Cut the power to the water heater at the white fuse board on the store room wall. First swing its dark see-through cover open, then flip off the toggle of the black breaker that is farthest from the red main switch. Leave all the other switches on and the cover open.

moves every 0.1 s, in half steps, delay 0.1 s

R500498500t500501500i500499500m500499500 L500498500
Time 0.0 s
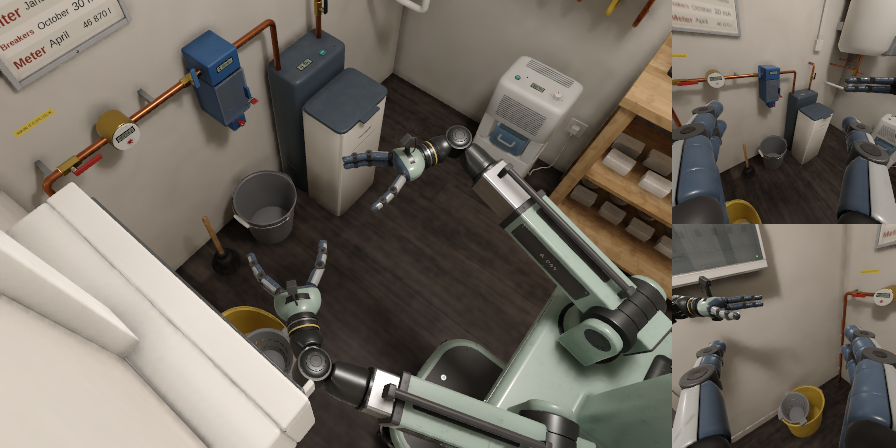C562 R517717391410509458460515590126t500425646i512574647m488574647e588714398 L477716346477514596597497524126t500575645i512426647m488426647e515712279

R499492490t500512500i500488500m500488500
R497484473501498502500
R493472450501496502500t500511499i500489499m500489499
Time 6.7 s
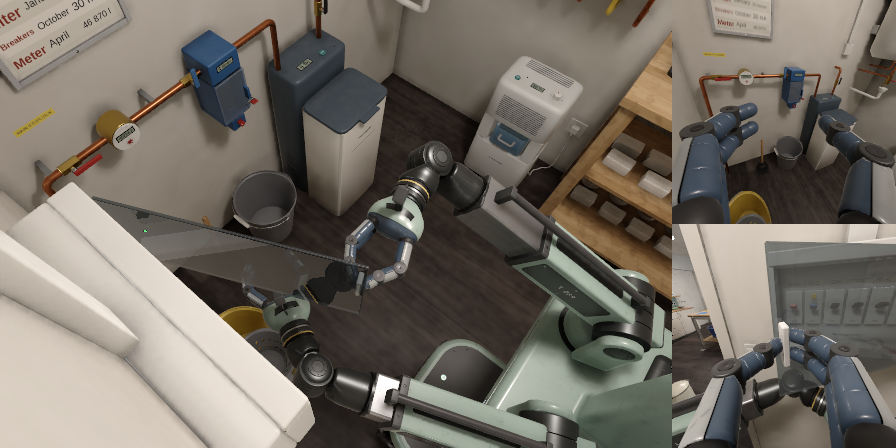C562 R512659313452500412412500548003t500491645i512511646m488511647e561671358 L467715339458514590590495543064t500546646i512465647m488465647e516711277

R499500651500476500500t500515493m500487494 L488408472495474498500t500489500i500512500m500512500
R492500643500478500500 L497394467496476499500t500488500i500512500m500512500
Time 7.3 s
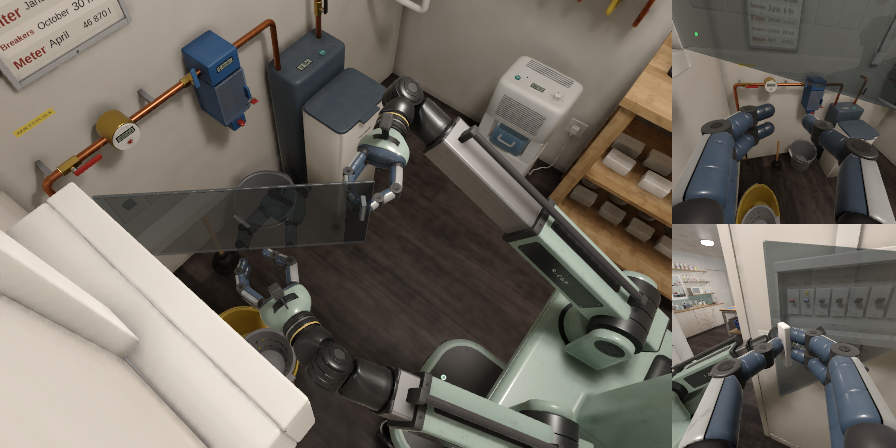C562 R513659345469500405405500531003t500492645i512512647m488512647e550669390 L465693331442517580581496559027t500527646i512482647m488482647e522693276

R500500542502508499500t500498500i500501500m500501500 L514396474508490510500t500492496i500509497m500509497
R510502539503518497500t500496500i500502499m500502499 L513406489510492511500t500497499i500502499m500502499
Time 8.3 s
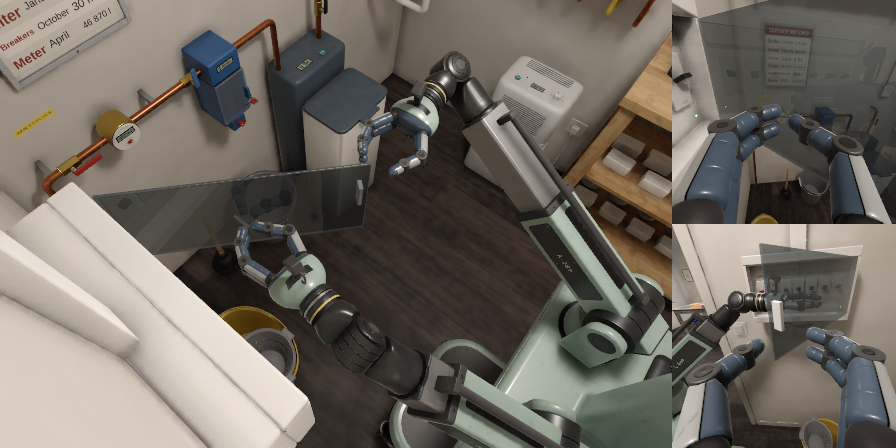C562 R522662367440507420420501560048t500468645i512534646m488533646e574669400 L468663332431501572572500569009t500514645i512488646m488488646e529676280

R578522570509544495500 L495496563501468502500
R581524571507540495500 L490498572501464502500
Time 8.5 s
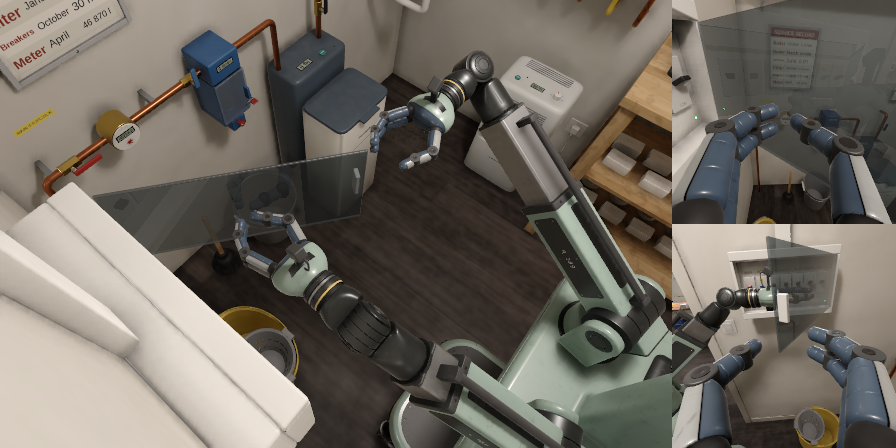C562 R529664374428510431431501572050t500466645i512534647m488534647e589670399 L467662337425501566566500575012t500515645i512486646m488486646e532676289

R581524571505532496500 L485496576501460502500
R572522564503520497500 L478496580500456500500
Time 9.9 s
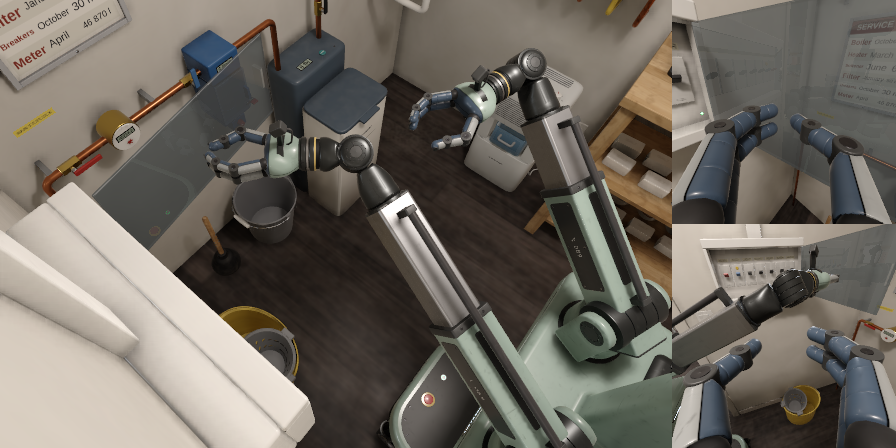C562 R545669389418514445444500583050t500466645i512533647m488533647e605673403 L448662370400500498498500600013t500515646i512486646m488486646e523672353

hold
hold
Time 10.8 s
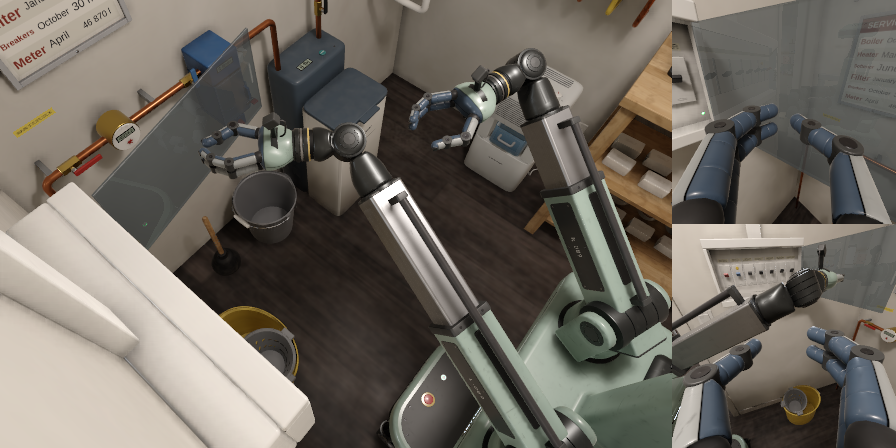C562 R545669389418514445444500583050t500466645i512533647m488533647e605673403 L446662372400500493493500600013t500515646i512486646m488486646e520672358

hold
hold
L511494477500494500500t500498499i500501500m500501500
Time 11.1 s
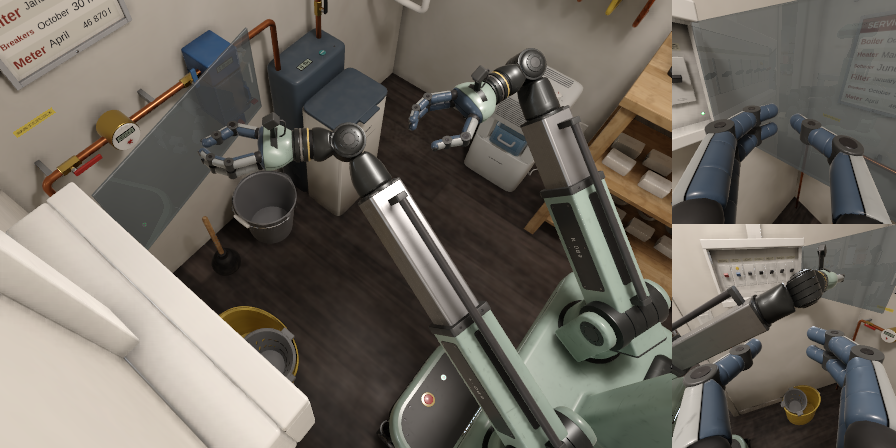C562 R545669388418514445444500583050t500466645i512533647m488533647e605672403 L446662372400500493493500600013t500515646i512486646m488486646e520671358

L520490455500488500500t500491497i500506498m500506498
L521480422500482500500t500498499i500501500m500501500
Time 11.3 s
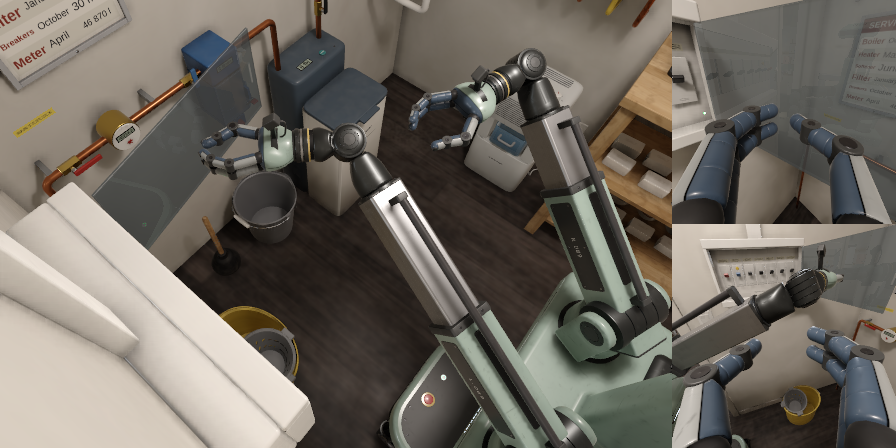C562 R545669388418514445444500583050t500466645i512533647m488533647e605672403 L446662371400500492492500600011t500514645i512486646m488486646e520671357

L511470400500478500500t500491497i500507498m500507498
L492460384500476500500t500501502i500501501m500501501
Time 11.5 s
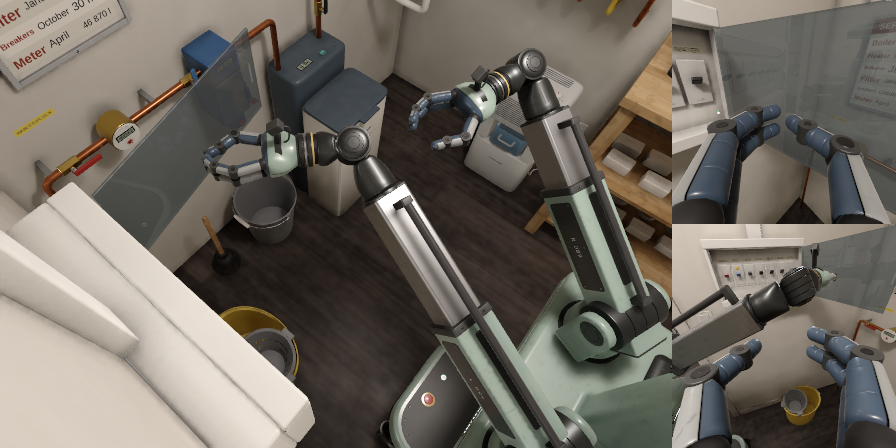C562 R545669388418514445444500583050t500466645i512533647m488533647e605672403 L448660365401500487487500599005t500511644i512488646m488488646e522671355

L473456376500476500500t500496499i500503499m500503499
L454454376500476500500t500503502i500499501m500499501
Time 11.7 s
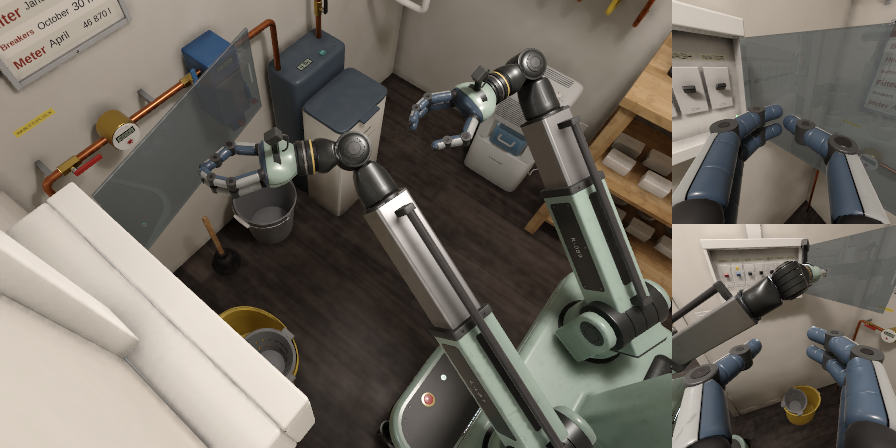C562 R545669388418514445444500583050t500466645i512533647m488533647e605672403 L447657355402500481481500598001t500509644i512491646m488491646e522669350

L439454377500476500500t500496498i500503499m500503499
L427458386500476500500t500503501i500498501m500498501
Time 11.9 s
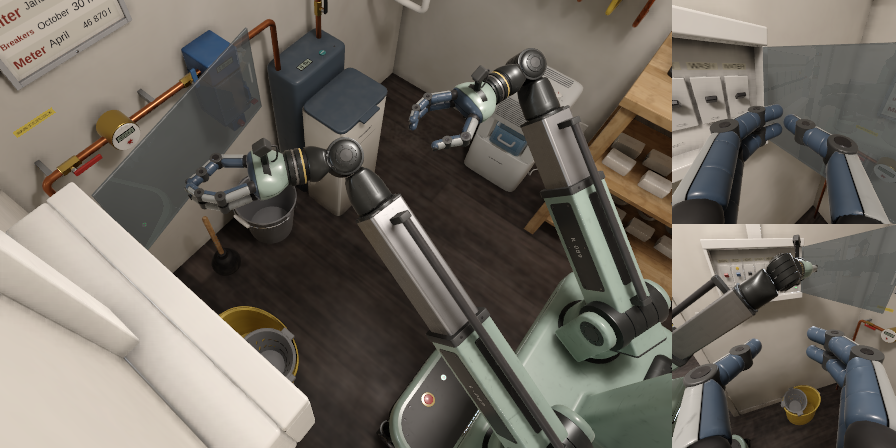C562 R545669388418514445444500583050t500466645i512533647m488533647e605672403 L444654346403500475475500597001t500509644i512491646m488491646e519666345

L420462395500478500500i500499501m500499501
L417470411501484502500
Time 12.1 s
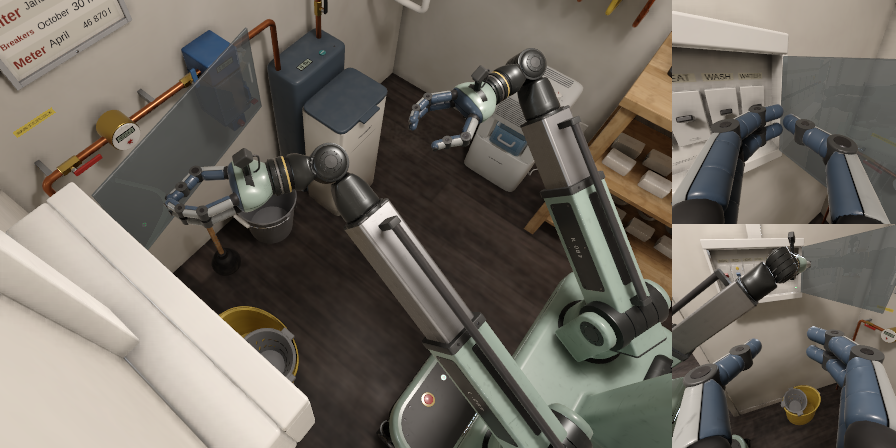C562 R545669388418514445444500583050t500466645i512533647m488533647e605672403 L436650335405500467467500595002t500509644i512490646m488490646e510661339

L421478426500490500500
L431488448500494500500
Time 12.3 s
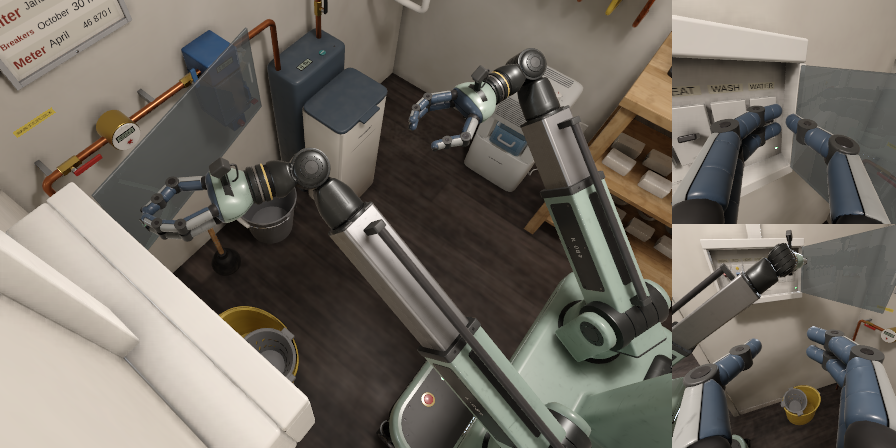C562 R545669388418514445444500583050t500466645i512533647m488533647e605672403 L432648329407500464464500593004t500511645i512490646m488490646e507660337

L444494463t500500501
L462504477
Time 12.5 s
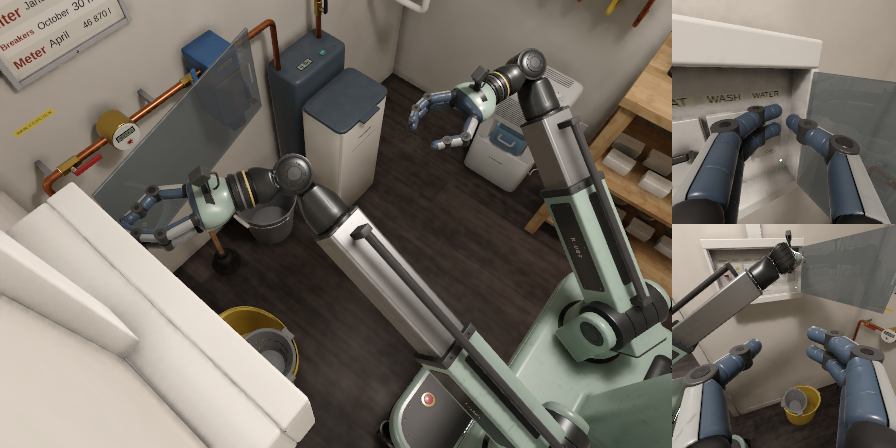C562 R545669388418514445444500583050t500466645i512533647m488533647e605672403 L426647325407500463463500593004t500511645i512490647m488490647e501659334

L478510485
L490520491
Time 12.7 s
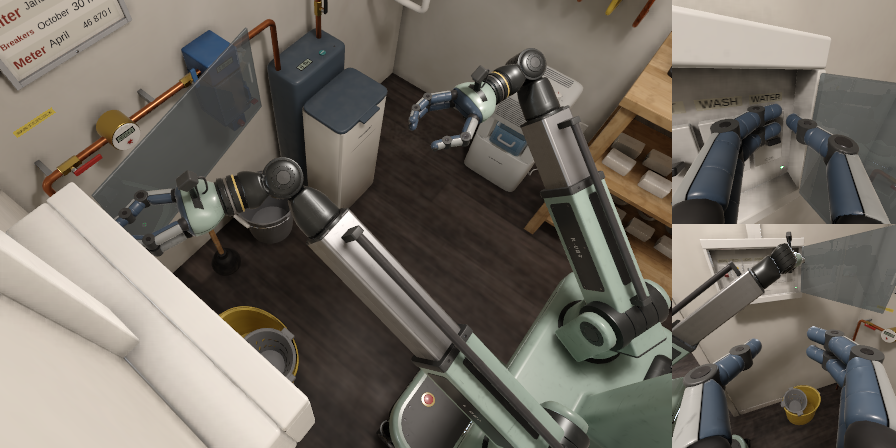C562 R545669388418514445444500583050t500466645i512533647m488533647e605672403 L423648324407501463463500593004t500511646i512490647m488490647e497659333

L496526495
L499532498
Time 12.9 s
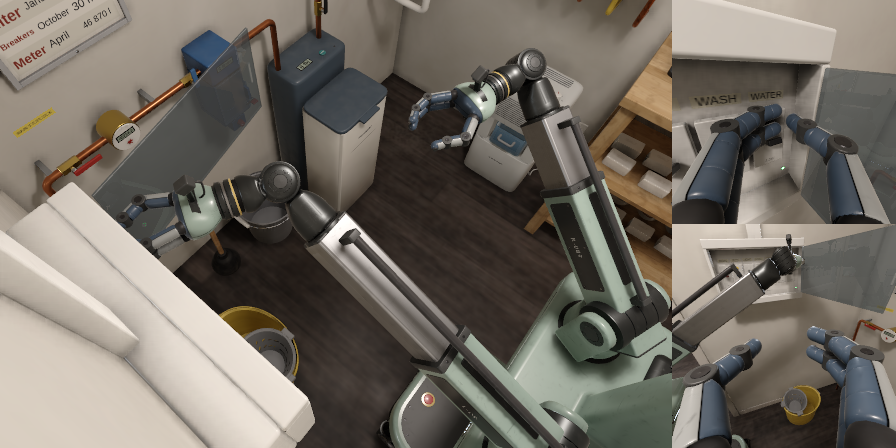C562 R545669388418514445444500583050t500466645i512533647m488533647e605672403 L422650323407500463463500593004t500511646i512490647m488490647e496660332

L500534500
L500528500
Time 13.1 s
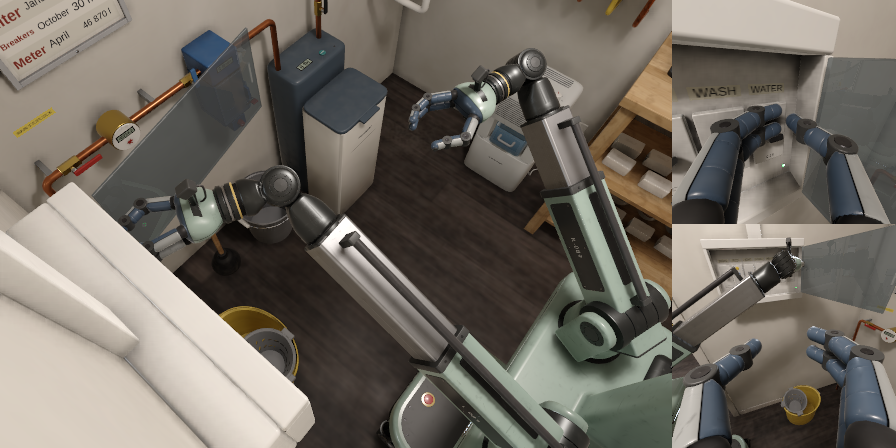C562 R545669388418514445444500583050t500466645i512533647m488533647e605672403 L422652323407500463463500593004t500511646i512490647m488490647e496662332

hold
hold
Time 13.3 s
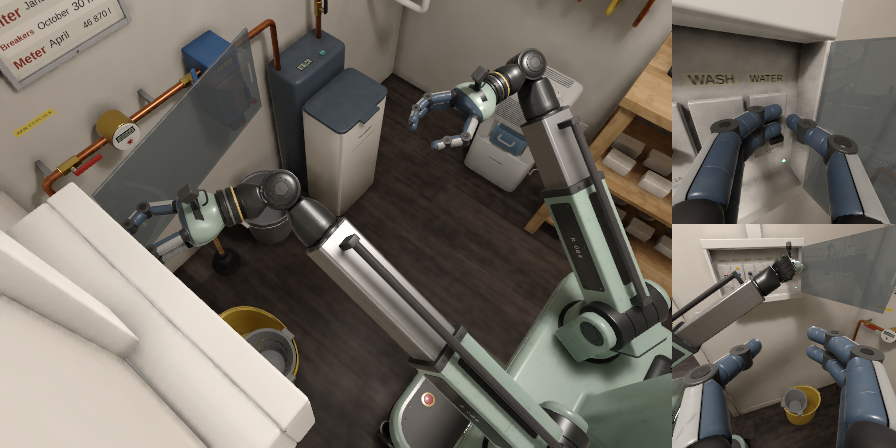C562 R545669388418514445444500583050t500466645i512533647m488533647e605672403 L422654323407500463463500593004t500511646i512490647m488490647e497665332

hold
hold
L527500510
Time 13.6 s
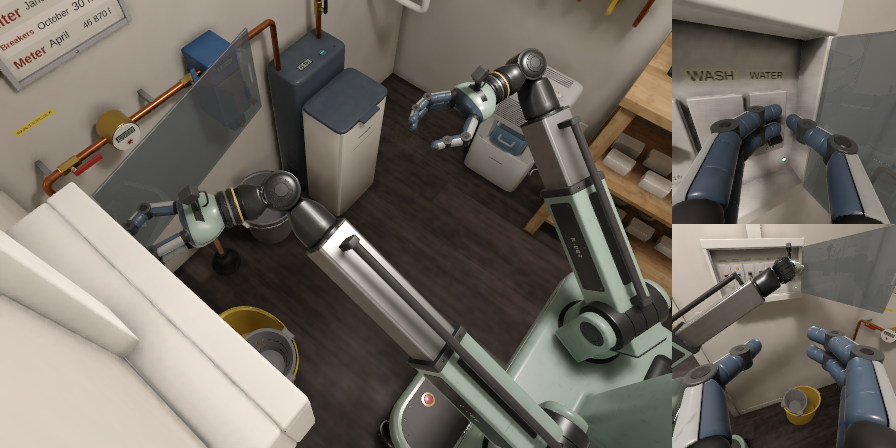C562 R545669388418514445444500583050t500466645i512533647m488533647e605672403 L422655323407500463463500593004t500511646i512490647m488490647e497665332

L554502521
L589506536
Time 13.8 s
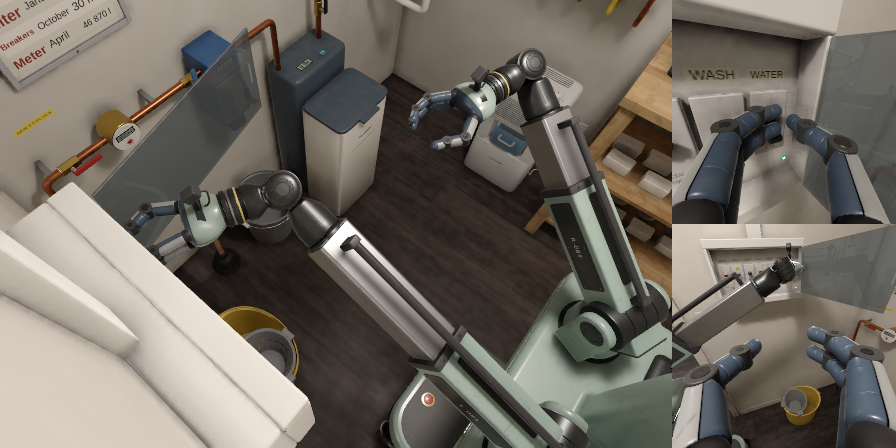C562 R544669388418514445444500583050t500466645i512533647m488533647e605672403 L424655324407500463463500593004t500511646i512490647m488490647e497665332

L612510545t500506500i500495500m500494500
L624516549t500518500i500483500m500483500
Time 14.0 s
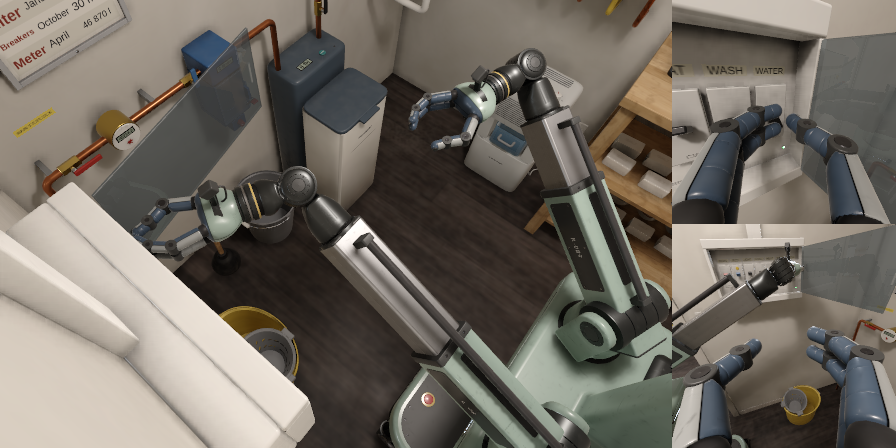C562 R545669388418514445444500583050t500466645i512533647m488533647e605672403 L431656326407500463463500593004t500511646i512490647m488490647e502666334

L624520549t500522500i500480500m500480500
L609520544i500482500m500482500
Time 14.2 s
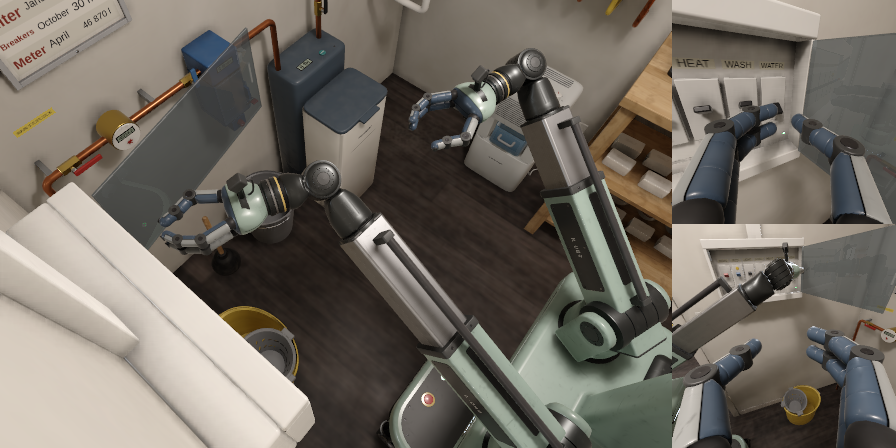C562 R545669388418514445444500583050t500466645i512533647m488533647e605672403 L441657330407500463463500593023t500521646i512481647m488481647e511667336

L589518534
L557510522m500495500
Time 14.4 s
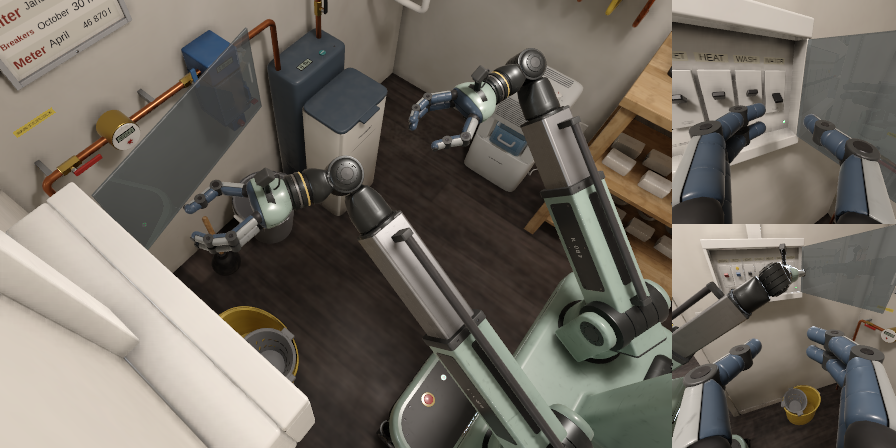C562 R545669388418514445444500583050t500466645i512533647m488533647e605672403 L449659334407500463463500593045t500532646i512470647m488470647e519669339

hold
hold
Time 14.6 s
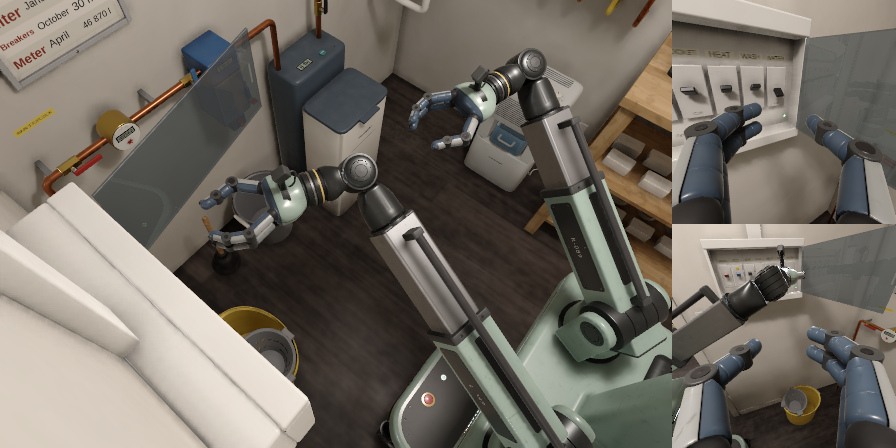C562 R545669388418514445444500583050t500466645i512533647m488533647e605672403 L454660335407500463463500593049t500534646i512467647m488467647e524670341

L504500501
hold
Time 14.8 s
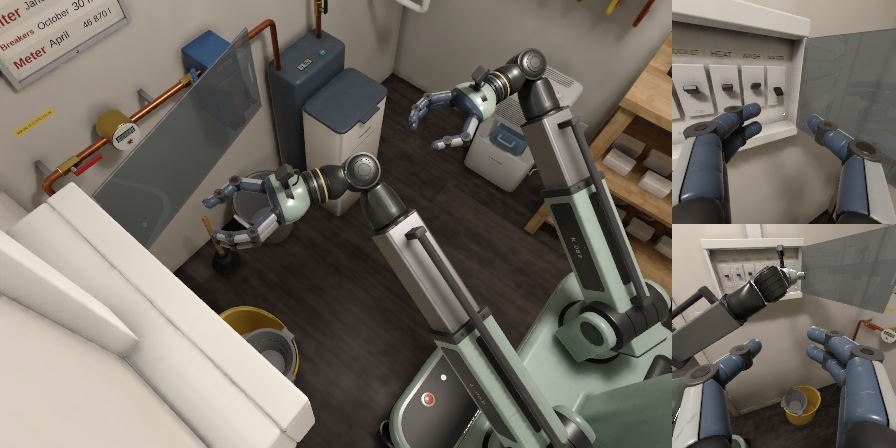C562 R545669388418514445444500583050t500466645i512533647m488533647e605672403 L455660336407500463463500593050t500534646i512467647m488467647e525671341

hold
hold
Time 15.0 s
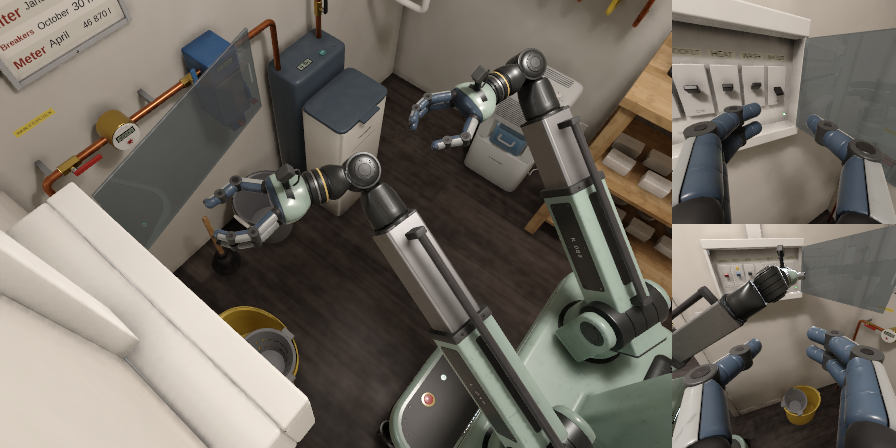C562 R545669388418514445444500583050t500466645i512533647m488533647e605672403 L455660336407500463463500593050t500534646i512467647m488467647e526671341

hold
hold
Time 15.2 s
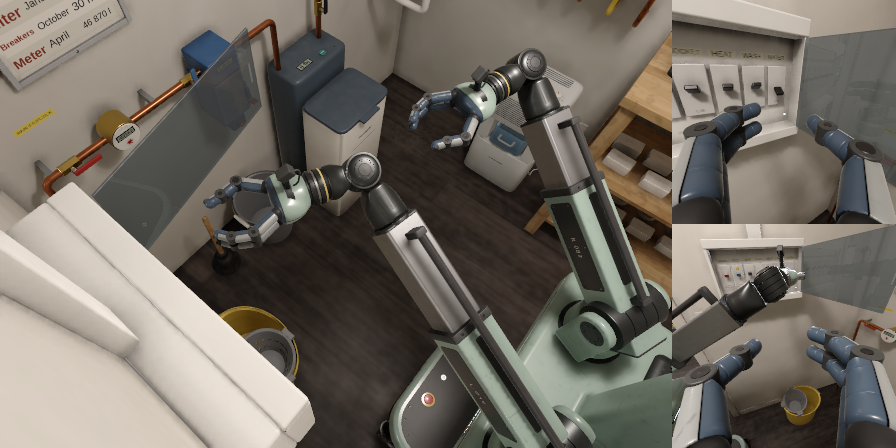C562 R545669388418514445444500583050t500466645i512533647m488533647e605672403 L455660336407500463463500593050t500534646i512467647m488467647e526671341

hold
hold
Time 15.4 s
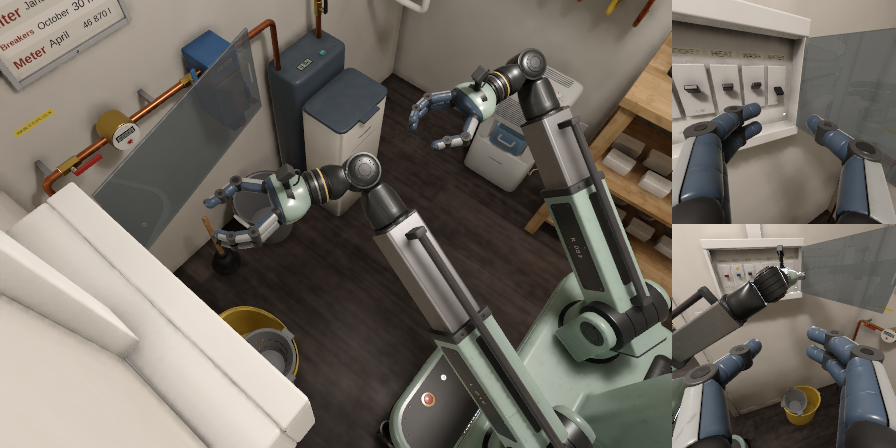C562 R545669388418514445444500583050t500466645i512533647m488533647e605672403 L455660336407500463463500593050t500534646i512467647m488467647e526671341

hold
hold
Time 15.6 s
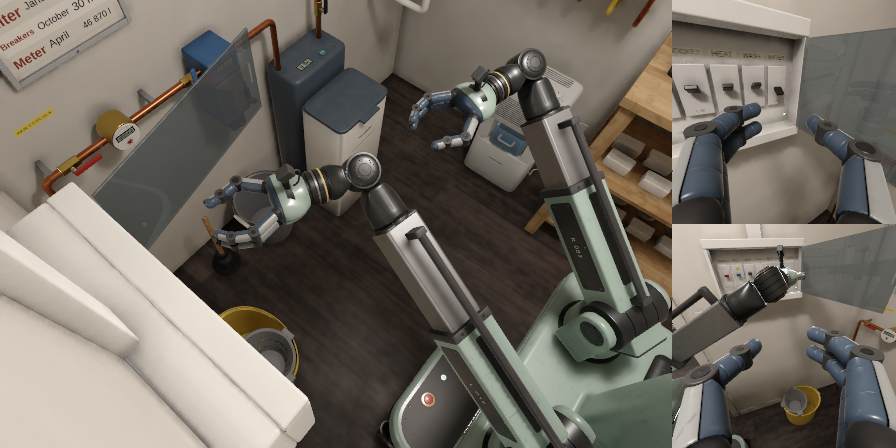C562 R545669388418514445444500583050t500466645i512533647m488533647e605672403 L455660336407500463463500593050t500534646i512467647m488467647e526671341

done
